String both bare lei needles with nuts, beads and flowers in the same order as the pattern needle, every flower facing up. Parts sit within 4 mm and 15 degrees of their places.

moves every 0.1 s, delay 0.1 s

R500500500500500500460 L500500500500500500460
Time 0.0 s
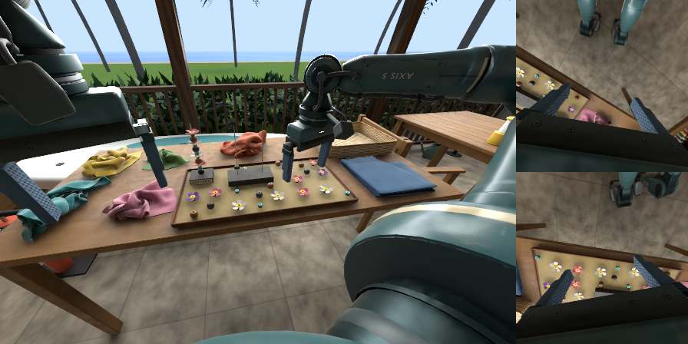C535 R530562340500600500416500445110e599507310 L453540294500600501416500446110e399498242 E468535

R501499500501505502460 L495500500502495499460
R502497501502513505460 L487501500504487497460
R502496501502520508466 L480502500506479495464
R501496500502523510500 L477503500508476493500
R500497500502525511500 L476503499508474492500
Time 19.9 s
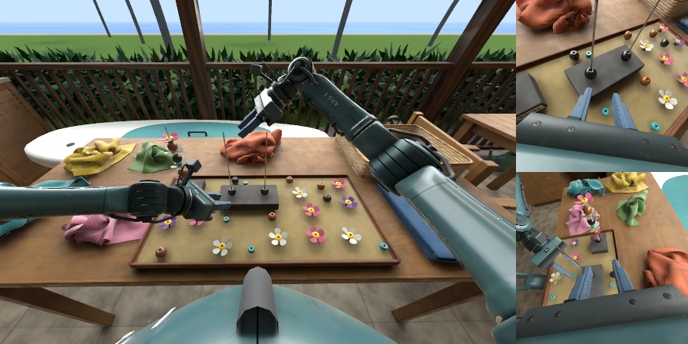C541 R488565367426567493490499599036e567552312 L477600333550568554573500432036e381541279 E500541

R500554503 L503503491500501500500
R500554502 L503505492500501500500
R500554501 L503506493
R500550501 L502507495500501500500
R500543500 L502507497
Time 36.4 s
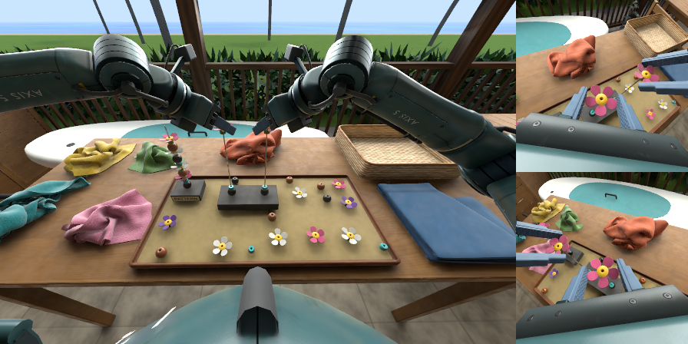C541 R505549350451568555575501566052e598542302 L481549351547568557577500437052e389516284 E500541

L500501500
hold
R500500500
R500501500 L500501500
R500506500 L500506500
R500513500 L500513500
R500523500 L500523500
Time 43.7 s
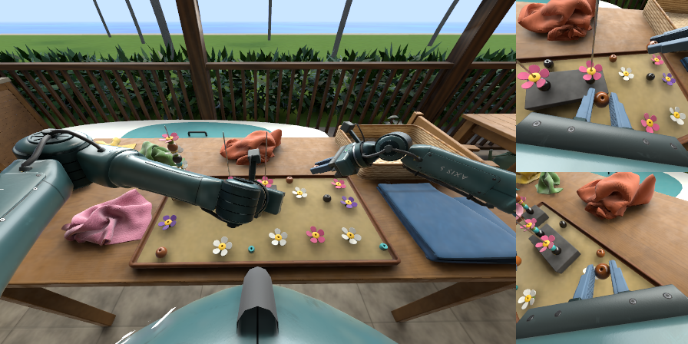C541 R545586360442568546562500578026e623552277 L507586334530568567592499460026e417539307 E500541

R470454493500507500500 L485452510500508500500e469472486
R469454493500507500500 L483453510500509500500e469473482
R468456493500506500500 L482453511500509500500
R467457492500506500500 L480455513500509500500
R466457492500506501500 L478456515500508500500
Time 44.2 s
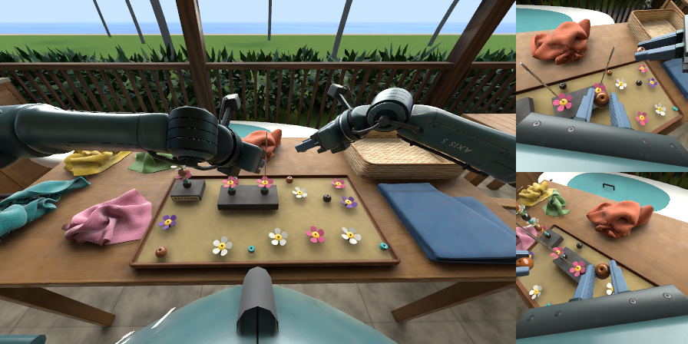C541 R529562356448568552571500571026e617542287 L498560339540568562584500446026e401525298 E500541

R464460491500505501500 L475460517500508500500
R462463492500504500500 L473464518500507500500
R463470492500503500500 L472473519500505500500
R467479493 L473484517500503500500e485500486
R476491495 L480495513e489502490
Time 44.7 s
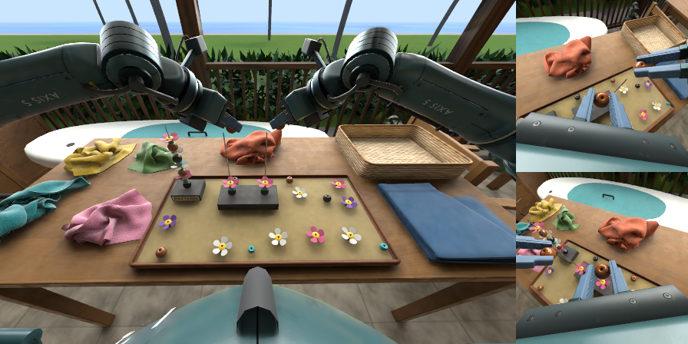C541 R510545351452568555575500566026e604533299 L484544348546568557578500438026e391523289 E500541

R483500497500500500500 L487502509e492502493
R491504498 L493505505
R496504499
R499502500 L499502501
hold
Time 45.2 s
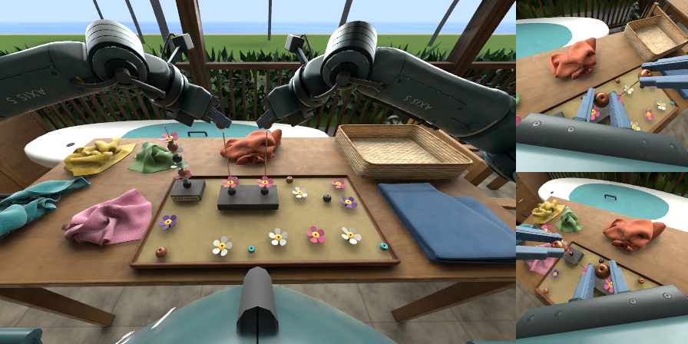C541 R505545350452568555575500566026e600532301 L480545351546568557578500438026e389524287 E500541

L500501500
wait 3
R500501500500500500507 L500501500500500500507
R501504499 L501503500
R501506499 L501505500
R500506500 L501506500
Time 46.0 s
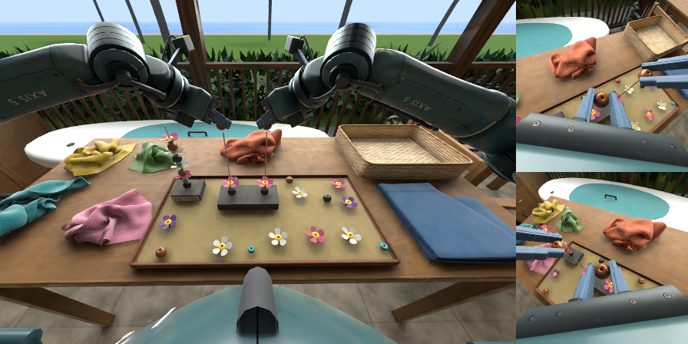C541 R506546350452568555575500566027e600533301 L481546351546568557578500438027e389524287 E500541

R500506500 L500507500
R500506500e501499499 L500507500
R500505500 L500505500
hold
hold
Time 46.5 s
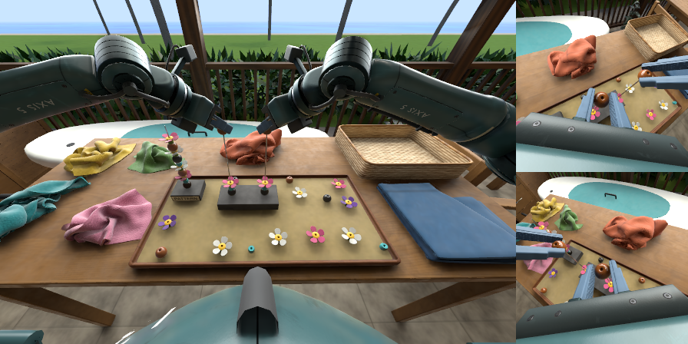C541 R505549350452568555575500566027e601534301 L481549351546568557578500438027e389525287 E500541

hold
R500507500 L500507500
R500516500 L500516500
R500528500 L500528500
R500536500 L500536500
R500544500 L500544500
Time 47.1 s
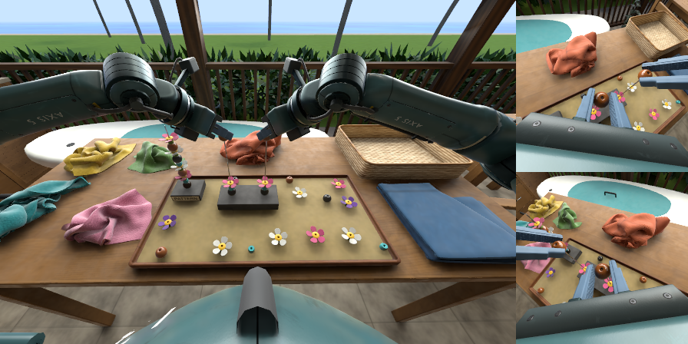C541 R505557350452568555575500566027e602539300 L481557351546568557578500438027e388530287 E500541

R500550500 L500549500
R500553499e503525495 L500552500e499521498
R501551499e502523495 L500551499e499521500
R501543500 L500544499e500518500
R500535500 L500535500
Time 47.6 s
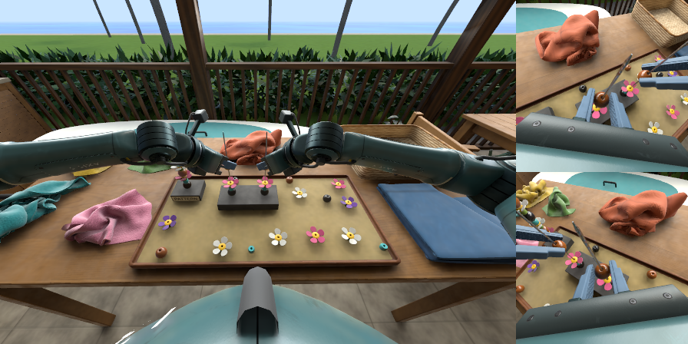C541 R506583350452568555575500566027e603552298 L481583351546568557578500437027e387541287 E500541

R500523500 L500523500
R500514499 L500514499
R500506500 L500506500
hold
hold
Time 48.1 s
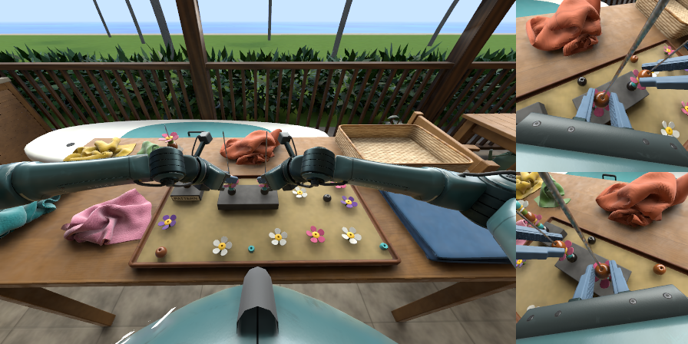C541 R506592350452568555575500566027e603556297 L481591351546568557578500437027e388545288 E500541

L500500500
R500500500500500500538 L500500500500500500538
hold
hold
hold
